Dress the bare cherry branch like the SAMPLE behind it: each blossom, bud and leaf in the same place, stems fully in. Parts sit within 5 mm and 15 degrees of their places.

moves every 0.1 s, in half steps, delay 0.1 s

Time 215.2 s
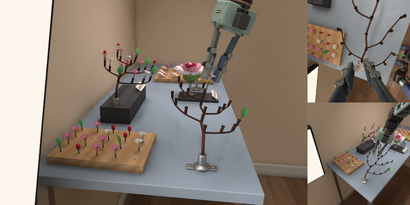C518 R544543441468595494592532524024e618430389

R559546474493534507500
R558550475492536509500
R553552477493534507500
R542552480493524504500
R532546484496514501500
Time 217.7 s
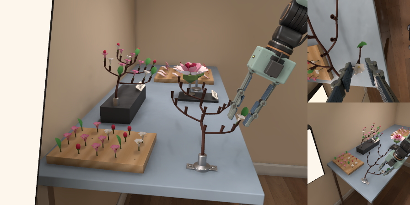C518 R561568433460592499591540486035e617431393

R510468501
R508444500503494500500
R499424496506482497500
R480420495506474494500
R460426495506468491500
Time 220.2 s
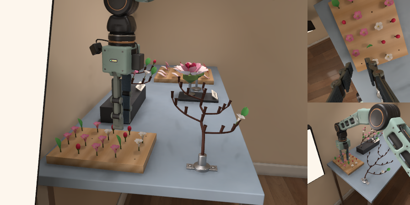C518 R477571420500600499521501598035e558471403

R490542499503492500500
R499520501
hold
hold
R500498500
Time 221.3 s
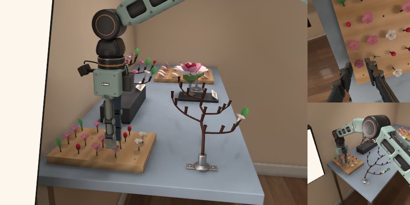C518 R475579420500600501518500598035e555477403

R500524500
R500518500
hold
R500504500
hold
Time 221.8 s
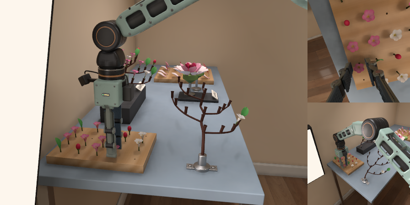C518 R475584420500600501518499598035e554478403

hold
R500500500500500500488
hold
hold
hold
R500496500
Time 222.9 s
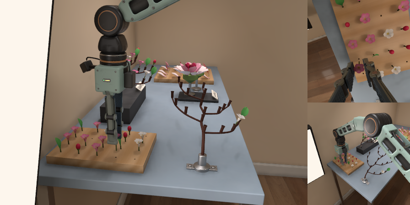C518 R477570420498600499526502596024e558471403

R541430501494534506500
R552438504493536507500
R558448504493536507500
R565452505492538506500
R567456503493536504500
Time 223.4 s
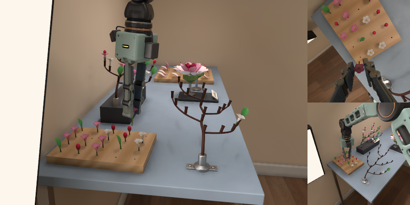C518 R491555421490599495555509583024e576451401

R568460505493536504500
R569462503493536507500
R572462506493536507500
R575466506493536504500
R574470505493536504500
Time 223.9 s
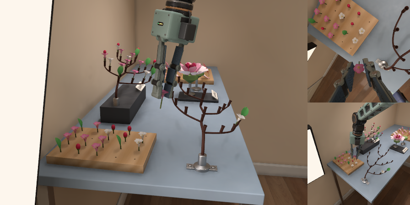C518 R511545422482598494579518559024e596437395

R574474505494536506500
R578478506493536507500
R578486506492536506500
R579496508493536504500
R579508508494536506500
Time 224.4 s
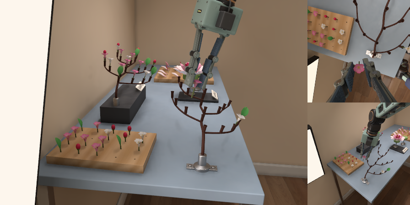C518 R532540424474596496593526527024e616430386

R574524508494536506500
R568540508493536504500
R558554506493536504500
R547560507494534506500
R535560507496524504500
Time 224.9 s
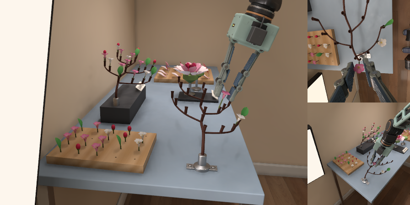C518 R550553426467594501594533491024e624429382

R523552505497514503500
R511530503
R504512501
hold
hold
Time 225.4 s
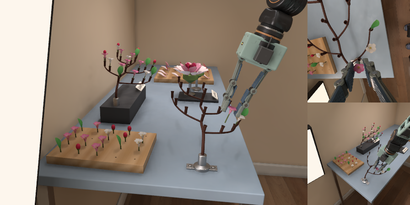C518 R552559426466594502593534487024e621429385

R497506500501500499500
R496512501
R493520501
R493522501
R494524500
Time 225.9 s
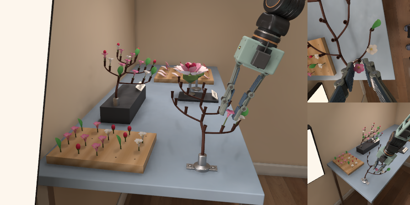C518 R551563427466594502593534487024e617430387

R494520500
R497512500
hold
hold
R500502500501502499510
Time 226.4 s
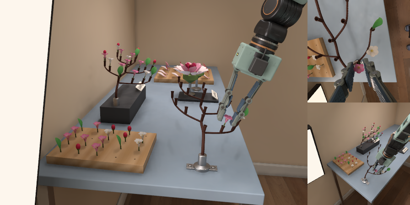C518 R550565427466594502593534487024e615430389

hold
R500502500500500500500
hold
R503488500
R507468499
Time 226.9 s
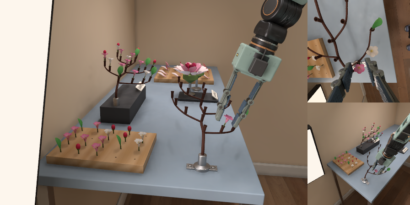C518 R551565427467594503593533487035e616430389

R504446501503492500500
R496430507503482497500
R482430516503474494500
R463436520506468491500
R447452523506464491500
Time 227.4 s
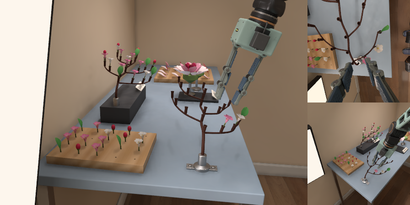C518 R547548430469595500595531505035e622429383

R437468525506464491500
R431480528506464494500
R430490529506464494500
R427500529506464494500
R427508529507464493500
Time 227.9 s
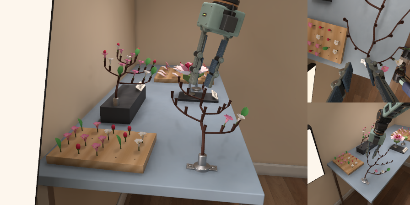C518 R529543437477597495589523539035e606433393

R430516526508466494500e438532546
R431520528507466496500
R432524529506464494500
R431528528506464494500
R432532523507466496500
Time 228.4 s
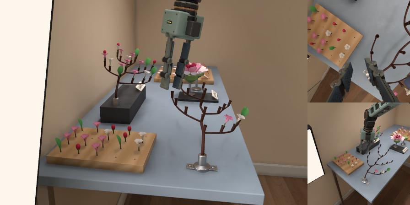C518 R509549445486599494572514568035e588445406

R437534525507466496500
R439538525507464493500
R438542523507464493500
R442546522507466496500
R445548522507466496500
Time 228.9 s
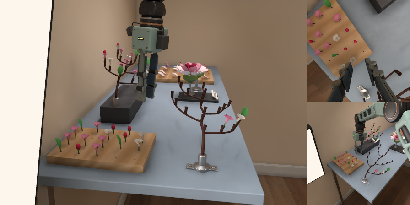C518 R493559451494600496546506589035e571462414

R449556520506464494500
R455564517507464493500
R469562512507472496500
R480558506504482499500
R490542504503490500500
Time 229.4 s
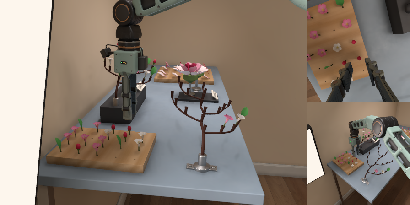C518 R482577455500600500519500598035e559482417

R497518503
R500502500
hold
hold
R501508501
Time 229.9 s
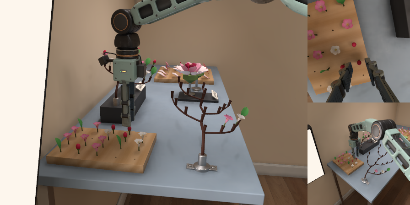C518 R482578455500600500518500598035e558484417

R501516501
R501526501
R500528500
R500524500
R500516500
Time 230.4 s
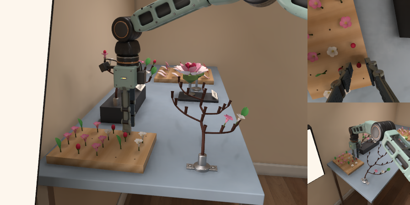C518 R482584456500600500518500598035e557486418

R500508500
hold
hold
R500500500500500500475
hold
hold
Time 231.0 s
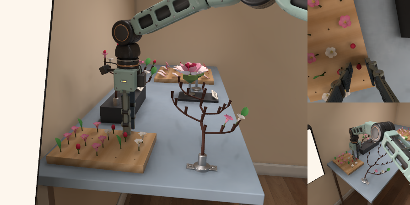C518 R482585456500600500518500598029e557486418

hold
hold
hold
R500498500
R500480500
R501456501
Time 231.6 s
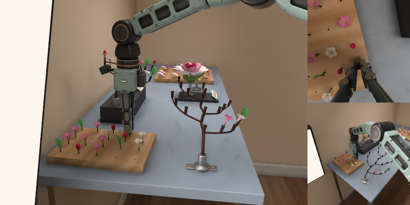C518 R482584456500600500518500598011e557486418

R506432503499506501500
R513416504494514503500
R526412508490526504500
R538418512490534504500
R551422516489536506500
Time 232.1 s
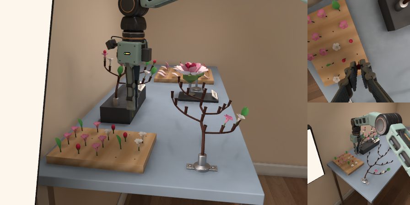C518 R489560458495600495539506592011e565473418

R558428518489536506500
R567438520487536504500
R571444522487536504500
R578448523489538506500
R581452520489538506500
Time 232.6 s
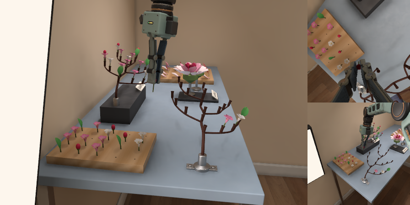C518 R506545463487598488565517574011e582455419

R582458519487536504500
R585464519487536504500
R586472517489534506500
R591478516489536506500
R591490516487536504500
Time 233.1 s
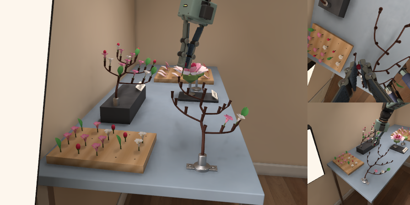C518 R530536468476596484584528545011e600442414

R591502516487536504500
R588518519489536506500
R586530517489534506500
R585542519489536503500
R581550520489536503500
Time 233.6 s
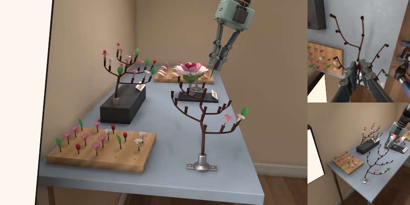C518 R556543473465592484593537507011e612438412

R572558520489536506500
R568564519489534506500
R553560515493524501500
R535550509497512500500
R517528505
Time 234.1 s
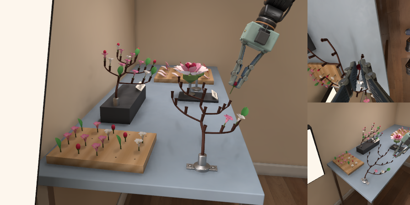C518 R570557477458590486590540484011e616440419

hold
R500500500
hold
hold
R496504499500502500500
R493512499
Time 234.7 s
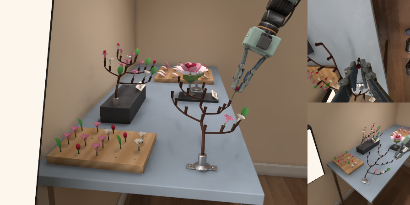C518 R570559477458590487590540484011e616440419

R491520497
R490522496
R490522496
R493520496
R496512499
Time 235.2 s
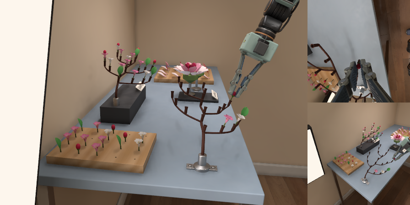C518 R568564476458590487590540483011e614442422

hold
hold
hold
R497506497500500500524
hold
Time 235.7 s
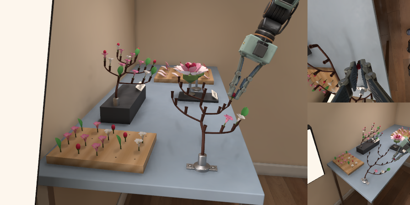C518 R568564476458590487590540483011e614442422

hold
hold
hold
hold
R501496501
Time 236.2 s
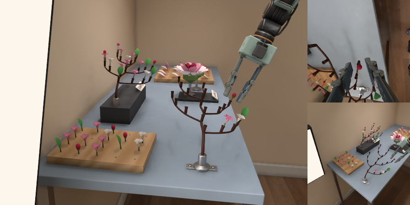C518 R567565476458590487590540483035e614442422

R509478503
R513456504501498499500
R507428499503488497500
R493414487506478497500
R467414476507472496500
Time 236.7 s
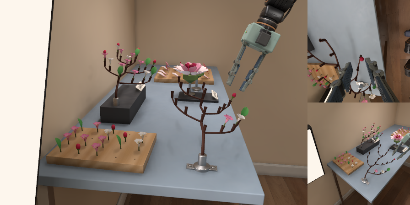C518 R568548475461591486592539495035e616438415

R446420464508466494500
R425438457510464493500
R415456456511464494500
R410472454511464494500
R406486453510462496500
